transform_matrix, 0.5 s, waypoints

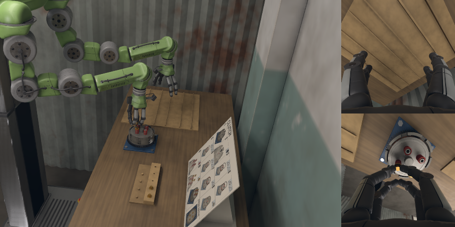R 488 -6 103, -8 -5 -100, 54 -84 0, 6, tips 18 -11 147, 18 11 147, -18 6 146, -18 -6 146. L 593 342 122, 0 0 -100, -71 71 0, 126, tips 18 76 146, 18 -76 146, -18 -71 147, -18 72 147. Base. Camera 716 -1354 975, -4 86 -51, 99 9 8
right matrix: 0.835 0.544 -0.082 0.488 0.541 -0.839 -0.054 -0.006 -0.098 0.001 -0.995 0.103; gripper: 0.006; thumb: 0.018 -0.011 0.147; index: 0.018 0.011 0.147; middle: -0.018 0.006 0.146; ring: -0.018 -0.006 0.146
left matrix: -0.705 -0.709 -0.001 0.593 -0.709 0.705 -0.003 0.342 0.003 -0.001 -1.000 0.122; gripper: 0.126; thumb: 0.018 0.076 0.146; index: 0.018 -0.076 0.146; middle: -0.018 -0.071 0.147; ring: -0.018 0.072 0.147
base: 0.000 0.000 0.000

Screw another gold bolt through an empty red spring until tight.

right matrix: 0.882 -0.464 -0.088 0.488 -0.462 -0.886 0.041 0.011 -0.097 0.004 -0.995 0.102; gripper: 0.000; thumb: 0.019 0.000 0.142; index: 0.018 -0.004 0.141; middle: -0.018 -0.005 0.140; ring: -0.018 0.006 0.140
left matrix: -0.705 -0.709 -0.001 0.593 -0.709 0.705 -0.002 0.342 0.003 0.000 -1.000 0.122
